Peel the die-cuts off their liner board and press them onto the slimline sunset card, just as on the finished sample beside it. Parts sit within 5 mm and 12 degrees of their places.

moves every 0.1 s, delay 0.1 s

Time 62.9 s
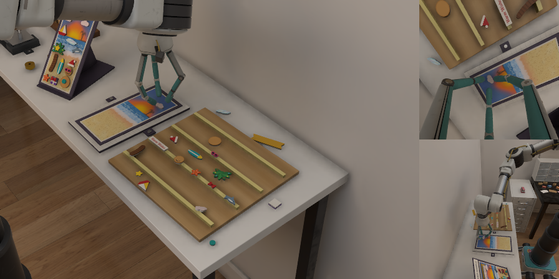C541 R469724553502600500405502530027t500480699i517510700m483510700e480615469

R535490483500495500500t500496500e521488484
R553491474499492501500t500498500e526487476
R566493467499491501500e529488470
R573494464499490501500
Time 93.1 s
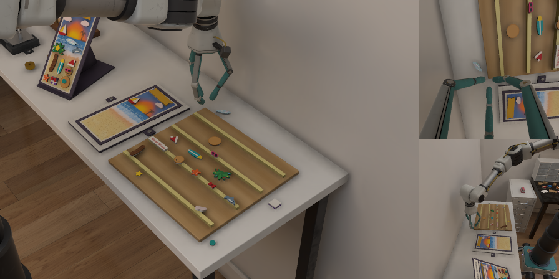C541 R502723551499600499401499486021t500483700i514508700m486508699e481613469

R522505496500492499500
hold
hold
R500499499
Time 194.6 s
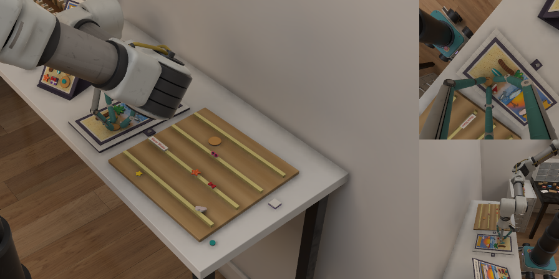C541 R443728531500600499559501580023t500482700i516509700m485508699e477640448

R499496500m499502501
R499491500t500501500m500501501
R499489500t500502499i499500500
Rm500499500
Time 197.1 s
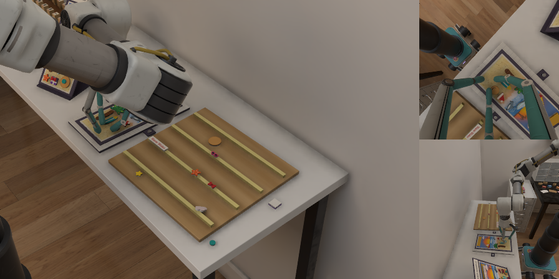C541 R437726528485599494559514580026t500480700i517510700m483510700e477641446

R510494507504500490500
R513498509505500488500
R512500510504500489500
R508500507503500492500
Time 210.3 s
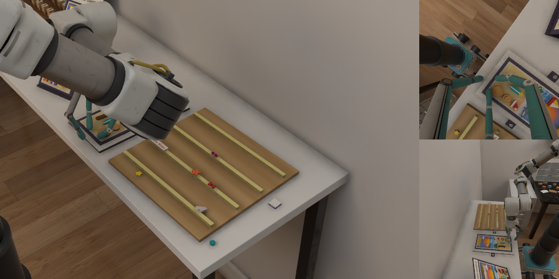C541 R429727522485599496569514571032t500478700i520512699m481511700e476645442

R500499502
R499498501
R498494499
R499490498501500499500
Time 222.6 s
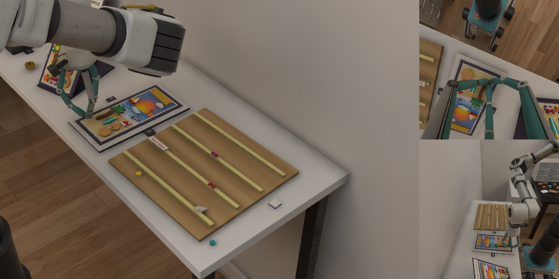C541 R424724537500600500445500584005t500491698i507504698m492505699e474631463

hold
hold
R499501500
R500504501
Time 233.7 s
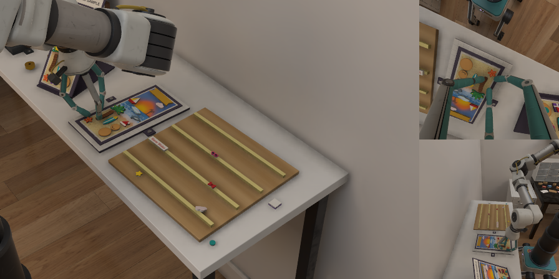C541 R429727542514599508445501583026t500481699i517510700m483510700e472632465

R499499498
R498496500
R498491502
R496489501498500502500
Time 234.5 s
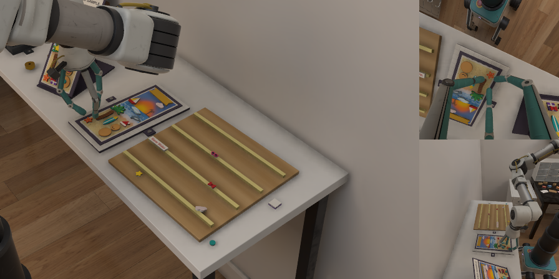C541 R426725539505600503445500583026t500481699i517510700m483510700e474631464

hold
hold
hold
hold
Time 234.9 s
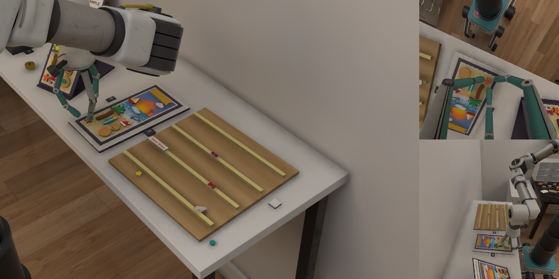C541 R424724537500600500445500583026t500481699i517510700m483510700e474631464

R505496494499503501500t500502500i498498500m502498500
R513492487498507502500t500504499i495497498m505497498
R529491472496514503500t500502500i498499500m502499500
R542492459494521505500t500503499i497498499m504498499
R554494448492526506500t500506499i493496498m508495498e538496446
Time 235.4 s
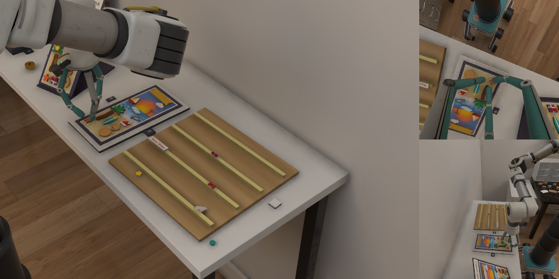C541 R430723532498600498452501588019t500484699i514508699m486508699e481630456

R559496443491528506500t500499501i501500501m499500501e538494440
R561497441490529505500t500497501m497502501e534492440
R561499441488529505500t500496501e529491440
R561499441487530505500e525490443
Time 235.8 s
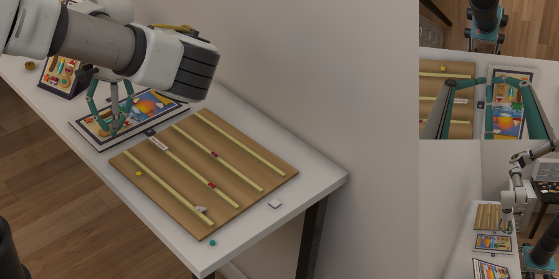C541 R448722514489599490481508598019t500484699i514508700m487507699e492628436

R561499440487529504500e521488445
R562499440486529503500e518487448
R562499440486529502500e515486452
R561500441485529502500e512487457
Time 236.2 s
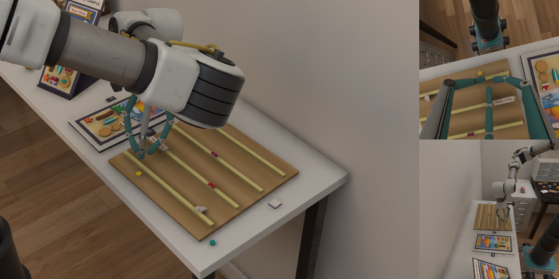C541 R468721494480596481512522597020t500483699i514508700m486508699e499625419

R561500441484528501500e510486463
R560501442484527501500
R557501445484525500500
R546501455487521500500
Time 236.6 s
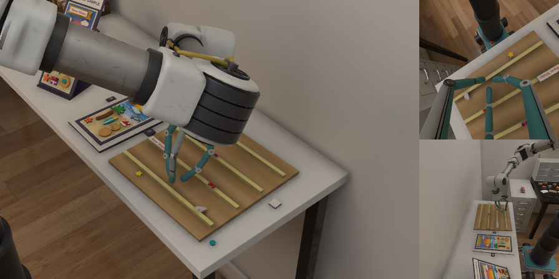C541 R487722475471592473540538583020t500483699i514508700m486508699e501621408

R532501467490515499500
R518501482
R507500491
hold
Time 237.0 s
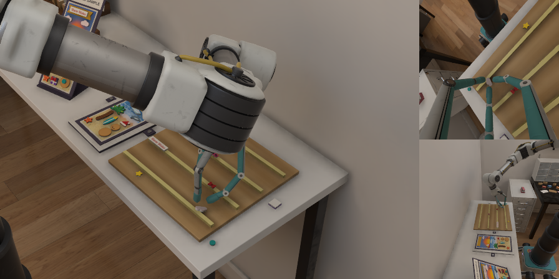C541 R497722464466589469553545572020t500483699i514508700m486508700e502620405

hold
R499499500
hold
R498502500500501499500
R497508498501503497500
R495512496502504496500
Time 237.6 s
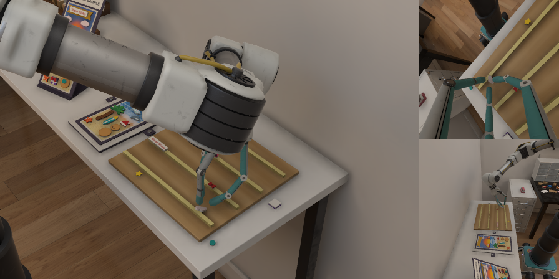C541 R498723464467589469554545571020t500483699i514508700m486508699e501620405

R495512495
R496509497
hold
R497502500
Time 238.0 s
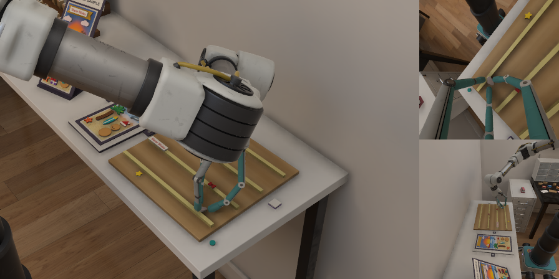C541 R497727462468590471558542570020t500483699i514508700m486508699e501621402

hold
R498500500t500503500i497498500m502498500
Rt500505500i495497500m504497500
Rt500505500
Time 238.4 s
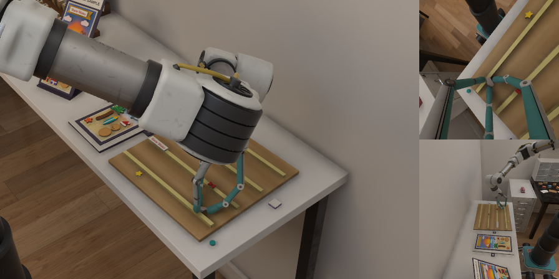C541 R497727462468590471558542570017t500485699i513507700m487507699e501622402

Rt500505500i495497500m504498500
Rt500502499i496498498m503499499
Rt500506498i491495496m508496497
Rt500508496i488493494m511495495
Rt500506498i490495496m508497497
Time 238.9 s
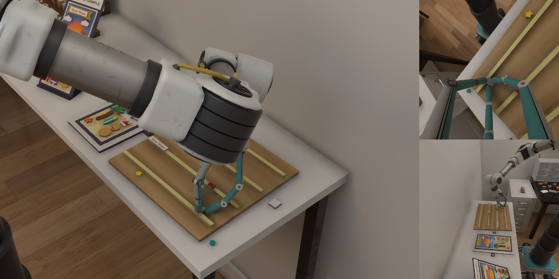C541 R497727462468590471558542570009t500489699i510505699m491504699e501621402

Rt500504499i492496498m507497498
Rt500505498i491495497m508498497
R498500499
hold
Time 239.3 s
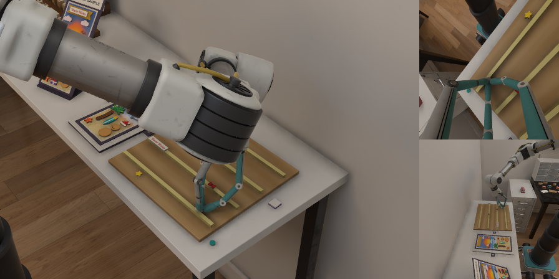C541 R497727462469590471558542570005t500491698i507505698m492501698e501621402

hold
R499496500
R499492501
R497488508501497500500
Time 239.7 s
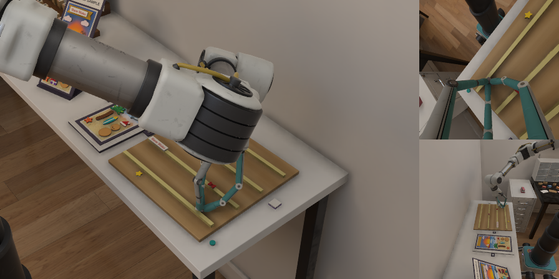C541 R497727462468590471558542570004t500492698i508505699m493501697e501621402

R493486517504492501500
R485486534508482502500e502497518
R478488550512474503500e501499529
R472491563515467503500e499502540
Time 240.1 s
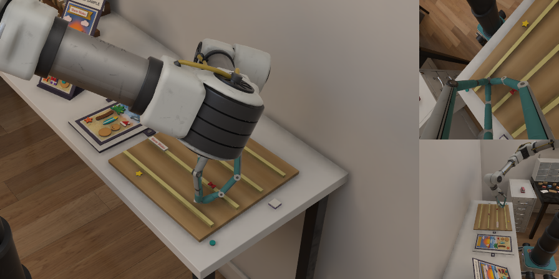C541 R495723469470591473549539578004t500492697i508505699m493501697e501620407

R470494569516464503500e496505545
R469496572516462502500e493505549
R469497573516461502500
R468498573516460501500
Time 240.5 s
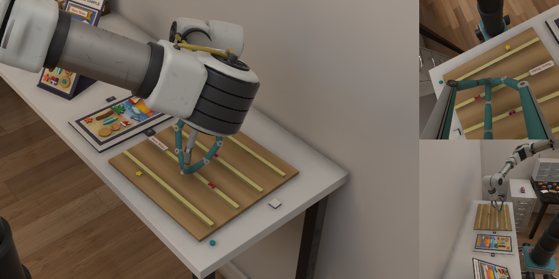C541 R486722491477595478513525596004t500492697i508505699m493501697e500622422

R467498573515460500500
R468498572514460499500
R468498572513459499500e479499557
R468498572512459498500e476497558
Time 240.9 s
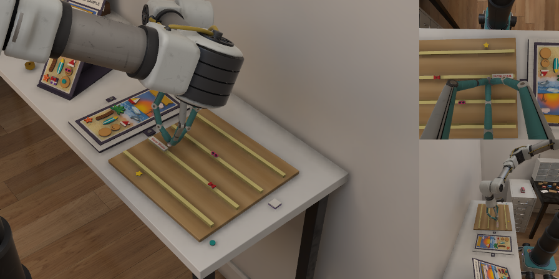C541 R477722515485598485469510595004t500492697i508505699m493501697e494623440

R468498573512459498500e473495558
R468499572511459497500
R469500572510459496500
R469501571509459495500
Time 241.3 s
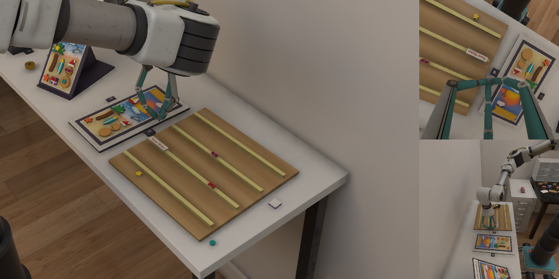C541 R468722538492599492431500572004t500492697i508505699m493501697e484622459

R470503568508461495500
R476505554507469495500
R482506539505477496500
R490504522
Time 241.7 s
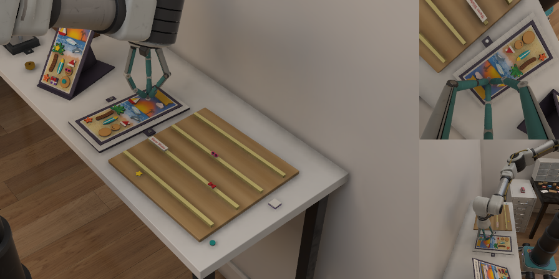C541 R460723559499600498408500539004t500492697i508505699m493501697e470621474

hold
hold
R499499500501499500500
hold
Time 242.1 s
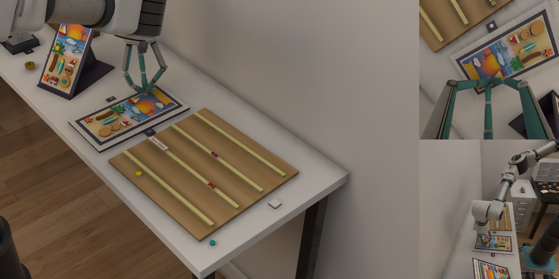C541 R458724563500600500405500532004t500492697i508505699m493501697e468622476

hold
R499499500
R499500500
R500503501
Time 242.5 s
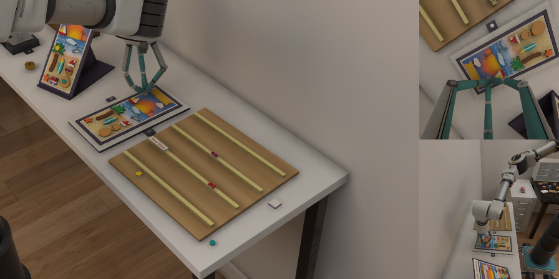C541 R458724563500600500405500531004t500492697i508505699m493501697e468622476

R500505501
R501506501
R500506501500499500500
R500506500
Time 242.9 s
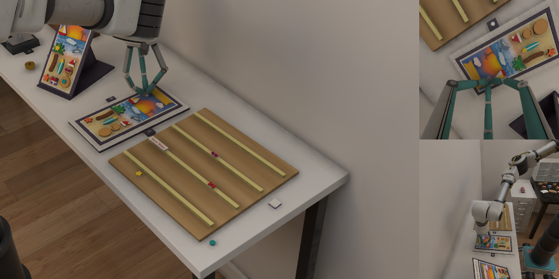C541 R459726564500600500405500531004t500492697i508505699m493501697e467623477

R499505500
hold
R499501500t500504499i492495497m506499498
Rt500499501i498498499m501502500
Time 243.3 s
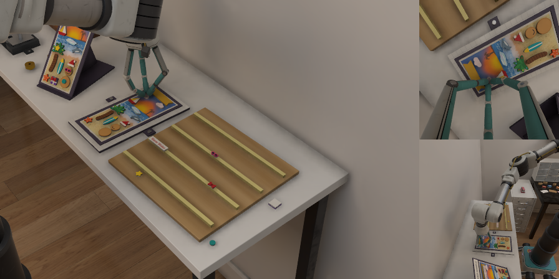C541 R459728564500600500405500530004t500492697i508505699m493501697e466623477

Rt500494501i504501500m496505501
Rt500492502i506502501m494507502
Ri507503501m493506502
Ri504502501m496503501
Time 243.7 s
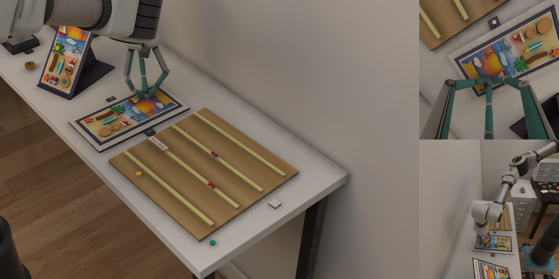C541 R459728564500600500405500530017t500484699i513507699m487508699e466623477

R499498500i501501500m499500500
R499496500
R499492500
R499489499
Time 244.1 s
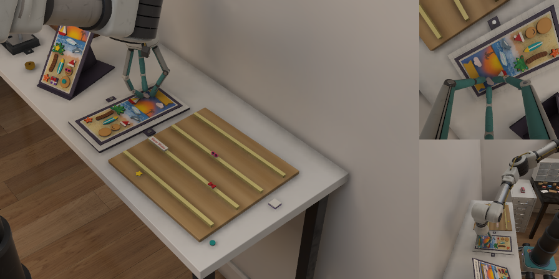C541 R459727564500600500405500530019t500484700i514508699m486508699e466623477

R499490499e505493501
R499493499
hold
hold
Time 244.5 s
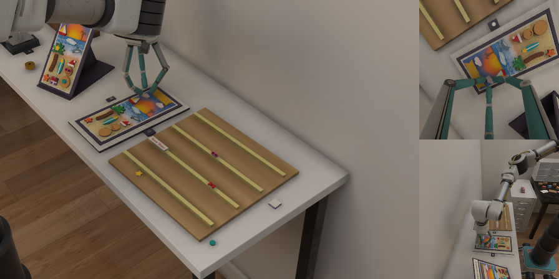C541 R459725564500600500405500530019t500484700i514508699m486508699e468621477

hold
R503500495495500495500t500497500i502501500m498502500
R507500491490500491500i503502500m497502500
R509500488487500489500
R508500489487500489500
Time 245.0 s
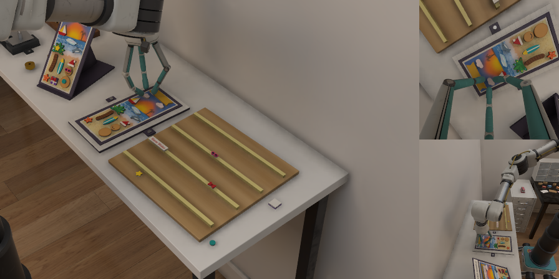C541 R461725562505600494405507530025t500481700i516509699m484509699e464620480

R506503491491500492500
R503506495495500495500
R501506497
R499504499
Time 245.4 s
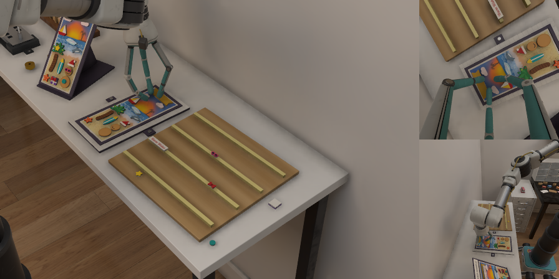C541 R463726558513598485406517529026t500481700i517510699m483510699e457621484

hold
R497500499
R496500499
hold
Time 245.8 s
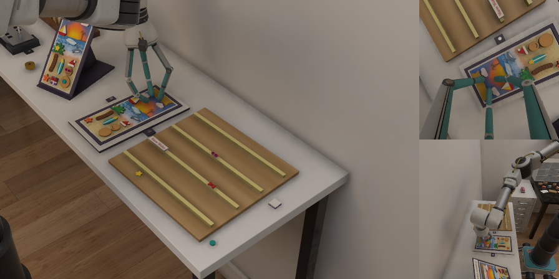C541 R463727558514598485406518529026t500481700i517510699m483510699e457621484

R497499499
R497499499
hold
R498498499
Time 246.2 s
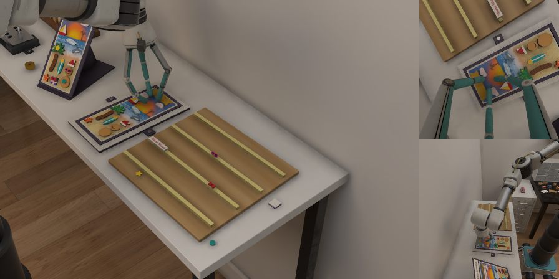C541 R462727558514598485406518529026t500481700i517510699m483510699e457621484

R501493499
R502489501501500500500
R499489505505500504500
R494493509510500509500
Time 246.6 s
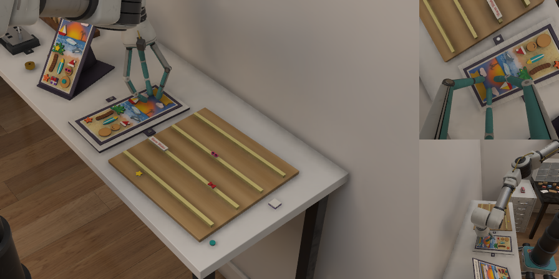C541 R463726558513598485406517529026t500481700i517510699m483510699e459620483

R490496511513500511500
R490497511512500511500
R492498508509500508500
hold
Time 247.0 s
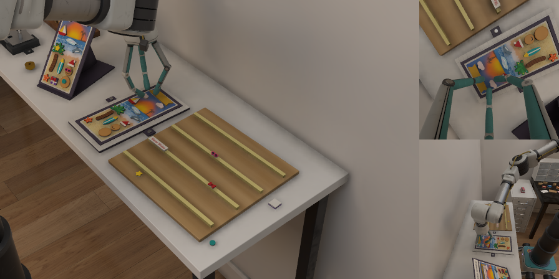C541 R460725563503600497405503530026t500481700i517510699m483510699e466621478

hold
hold
hold
R495500497494500501500
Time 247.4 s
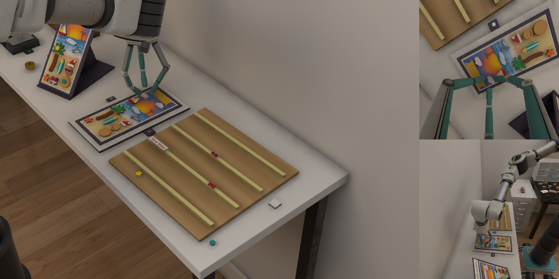C541 R459725564500600500405500530026t500481700i517510699m483510699e467622477

R491501494488500503500
R487501493484500504500
R486501492483500505500
R489503493
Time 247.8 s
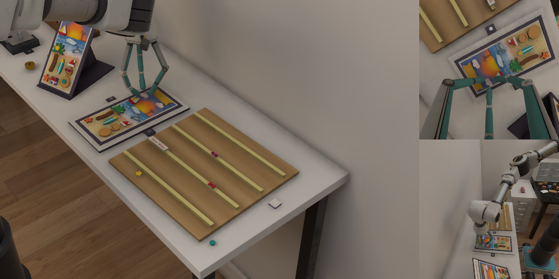C541 R457725561497599489405500530026t500481700i517510699m483510699e456621485

R493505494493500502500
R497504495
R499502497
R500500498
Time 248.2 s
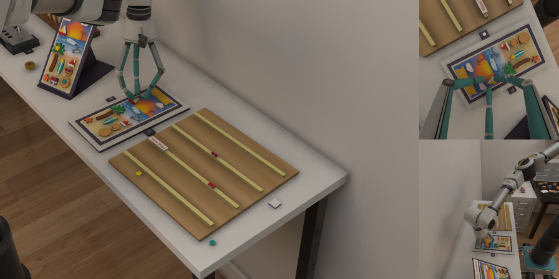C541 R454727560494598480405500530026t500481700i517510699m483510699e448621488

R501499499
hold
R501498499
hold
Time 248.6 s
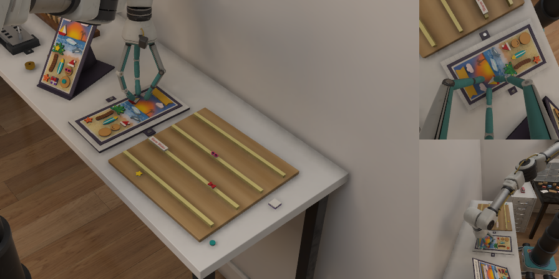C541 R455727560494598480405501530026t500481700i517510699m483510699e447621489

R501498498
hold
R500498498
R497493497
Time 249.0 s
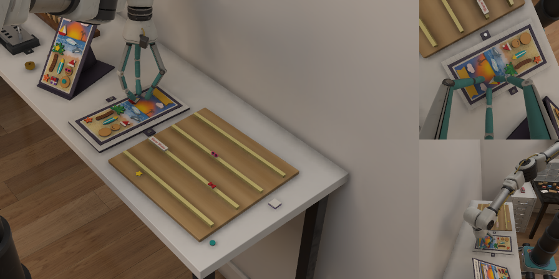C541 R455727560494598480405501530026t500481700i517510699m483510699e447621489

R496489497502501499500
R500489500507500498500
R507493504513500496500
R510496506516500496500
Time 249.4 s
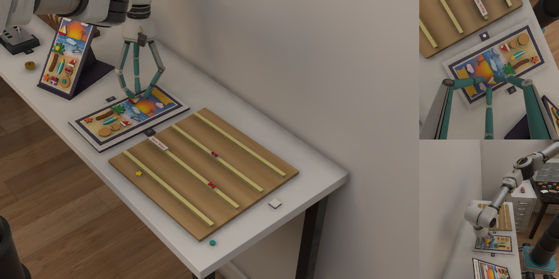C541 R455725560496599484405501530026t500481700i517510699m483510699e458621483

R509497506516500496500
hold
R502498502506500499500
hold
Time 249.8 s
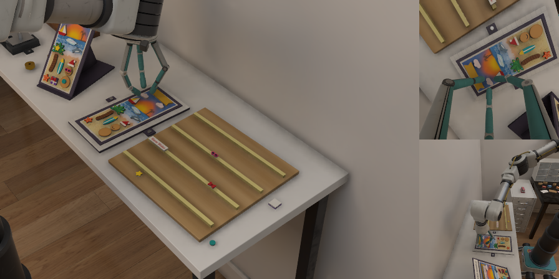C541 R458724563500600499405500531026t500481700i517510699m483510699e468622476

hold
hold
hold
R498500496496500501500
R498501492491500502500
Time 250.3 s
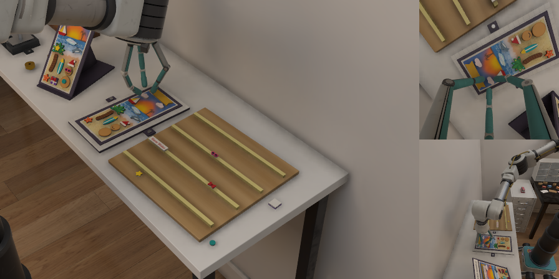C541 R459724563500600500405500531026t500481700i517510699m483510699e468622476

R497501490488500503500
R497502491488500503500
R497503493491500503500
R497504496
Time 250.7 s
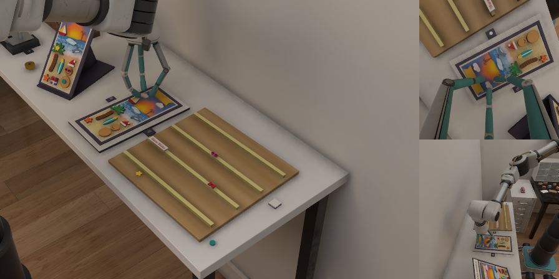C541 R458725559497599488405501531026t500481700i517510699m483510699e461621481

R498504498
R499503499
R499502499
hold
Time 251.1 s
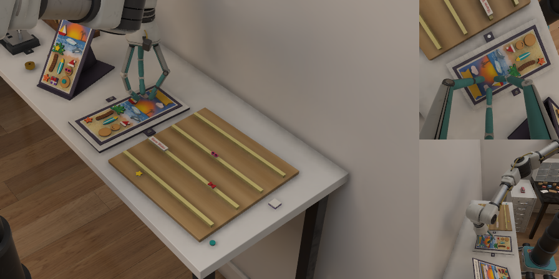C541 R458726558495599485405500531026t500481700i517510699m483510699e458622483

hold
hold
R499500500
hold
hold
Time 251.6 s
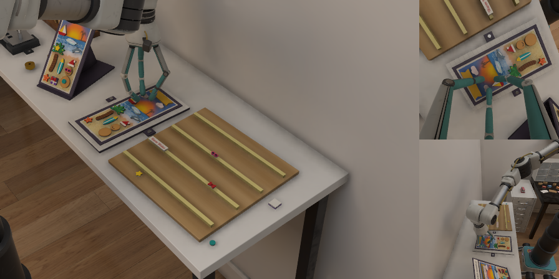C541 R458727559495599485405500531026t500481700i517510699m483510699e458622483

R499500499
hold
hold
R499500499m499500501
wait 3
R499498499
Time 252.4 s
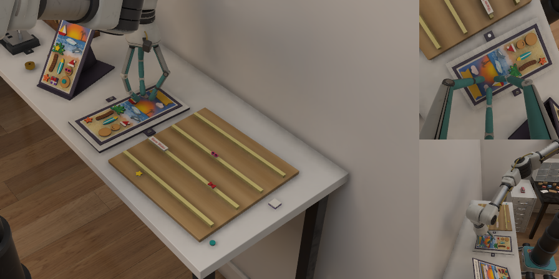C541 R458727559496599485405500531025t500481700i517510699m484509699e458622483

R498495499m498500501
R492495501
R486495504
R486499504m501500500
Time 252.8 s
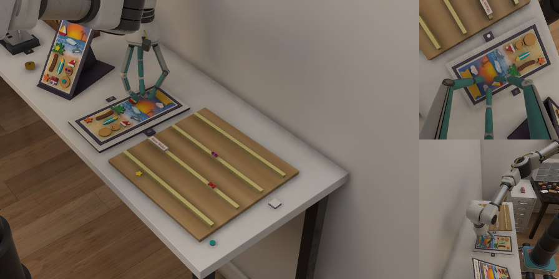C541 R456726559495599485405500531026t500481700i517510699m482509700e458622483

R491502503
R496504500
R499503499
hold
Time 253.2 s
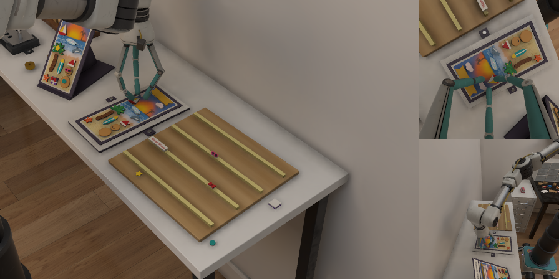C541 R454727560495599485405500531026t500481700i517510699m483509700e456623484

R501500499
R501499499
R502499498
hold
